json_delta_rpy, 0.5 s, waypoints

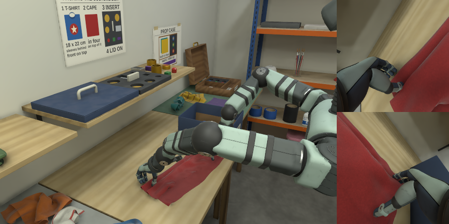R 537 -171 10, 0 0 -100, 98 -21 0, 81, tips 13 -13 102, 18 89 104, 4 98 104, -11 90 102. L 651 138 18, 3 -1 -100, -97 22 -3, 30, tips 13 -18 104, 18 -61 105, 4 -60 105, -11 -61 102. Base. Camera 161 860 693, 45 -81 -39, -88 -48 0

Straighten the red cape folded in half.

{"right": {"position": {"x": -3.9, "y": 0.5, "z": -5.0}, "rotation": {"roll": 0.2, "pitch": 0.8, "yaw": 0.0}, "grip": 0.94, "thumb": {"thumb_x": -0.1, "thumb_y": 4.3, "thumb_z": 1.7}, "index": {"index_x": -1.0, "index_y": 0.4, "index_z": -0.5}, "middle": {"middle_x": -0.7, "middle_y": -12.4, "middle_z": 1.7}, "ring": {"ring_x": 0.1, "ring_y": -0.4, "ring_z": 0.0}}, "left": {"position": {"x": 0.2, "y": -0.3, "z": -0.1}, "thumb": {"thumb_x": 0.0, "thumb_y": 0.1, "thumb_z": 0.0}, "index": {"index_x": 0.0, "index_y": -0.1, "index_z": 0.0}, "middle": {"middle_x": 0.0, "middle_y": 0.1, "middle_z": 0.0}, "ring": {"ring_x": 0.0, "ring_y": -0.1, "ring_z": 0.0}}, "base": {"forward": -0.1, "left": 0.1, "turn_left": 0.0}}
